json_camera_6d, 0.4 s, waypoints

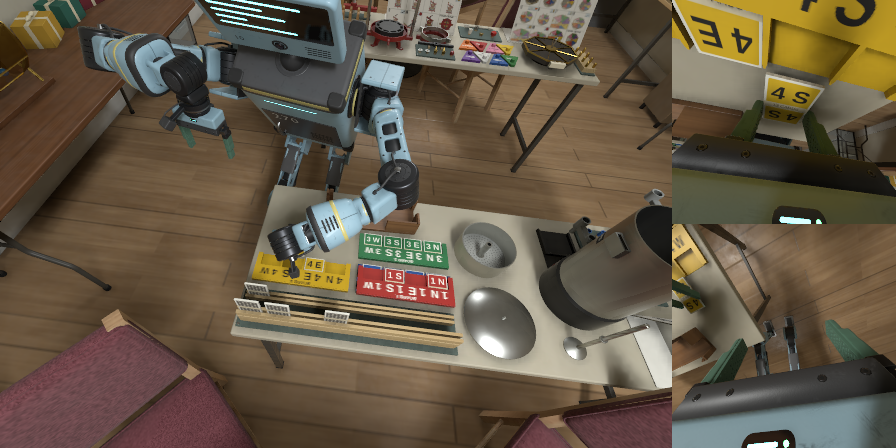R -342 -208 829, -6 56 83, -95 -29 12, 110. L -118 45 932, 1 0 100, -99 -13 1, 56. Base. Camera 833, 6 -56 -83
{"right": {"position": [-0.342, -0.208, 0.829], "rotation": [-0.303, 0.778, -0.551, -0.951, -0.286, 0.120], "gripper": 0.110}, "left": {"position": [-0.118, 0.045, 0.932], "rotation": [-0.125, 0.992, 0.004, -0.992, -0.125, 0.010], "gripper": 0.056}, "base": [0.000, 0.000, 0.000]}

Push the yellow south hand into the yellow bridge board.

{"right": {"position": [-0.342, -0.208, 0.829], "rotation": [-0.303, 0.778, -0.551, -0.951, -0.286, 0.120], "gripper": 0.110}, "left": {"position": [-0.122, 0.079, 0.914], "rotation": [-0.130, 0.988, 0.088, -0.991, -0.132, 0.015], "gripper": 0.048}, "base": [0.000, 0.000, 0.000]}
